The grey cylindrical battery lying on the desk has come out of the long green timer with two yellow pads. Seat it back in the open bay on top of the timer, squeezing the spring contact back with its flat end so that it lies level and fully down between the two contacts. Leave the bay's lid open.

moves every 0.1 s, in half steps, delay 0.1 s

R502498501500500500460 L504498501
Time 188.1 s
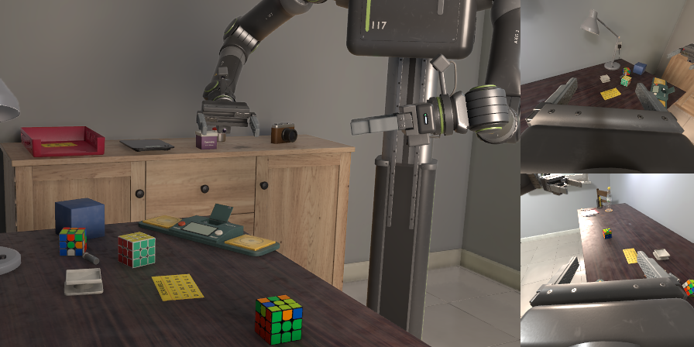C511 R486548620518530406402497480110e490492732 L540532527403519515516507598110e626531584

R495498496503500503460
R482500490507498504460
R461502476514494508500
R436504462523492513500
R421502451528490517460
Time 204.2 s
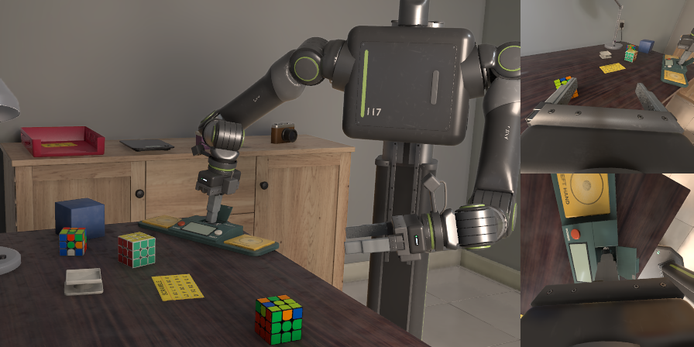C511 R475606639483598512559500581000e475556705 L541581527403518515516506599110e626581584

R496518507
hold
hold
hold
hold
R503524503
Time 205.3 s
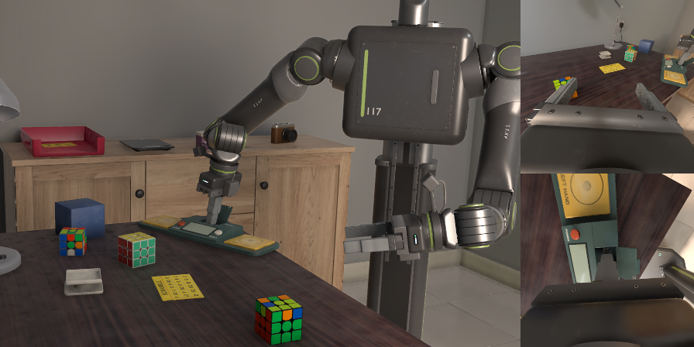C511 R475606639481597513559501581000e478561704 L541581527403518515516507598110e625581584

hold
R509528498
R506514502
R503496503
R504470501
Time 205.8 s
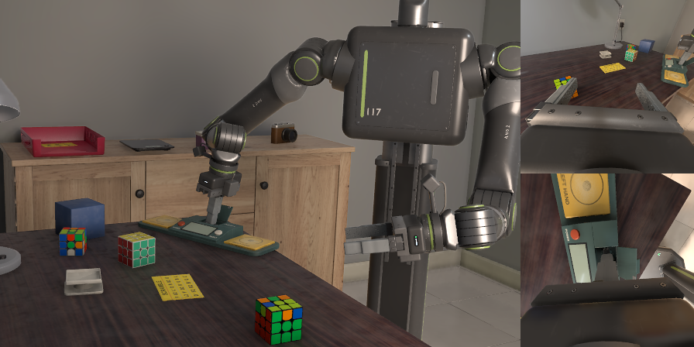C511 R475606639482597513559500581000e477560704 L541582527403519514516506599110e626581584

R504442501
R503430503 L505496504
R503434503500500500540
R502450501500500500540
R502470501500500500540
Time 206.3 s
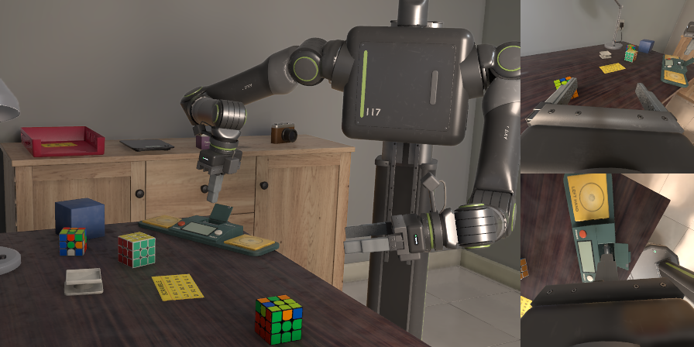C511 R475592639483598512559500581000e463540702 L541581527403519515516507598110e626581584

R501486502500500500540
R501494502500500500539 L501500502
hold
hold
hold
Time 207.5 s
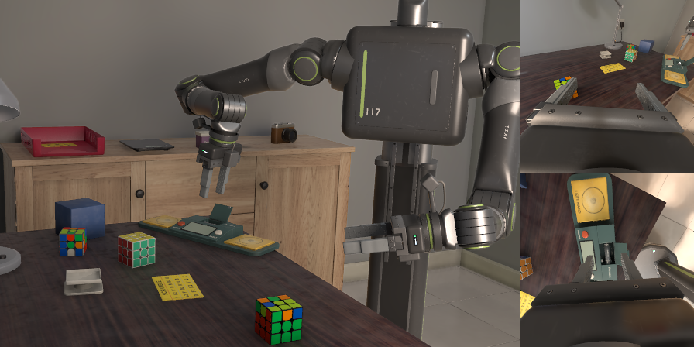C511 R475589639483598512559500581050e459533701 L540582527403519515516506598110e626581584

done
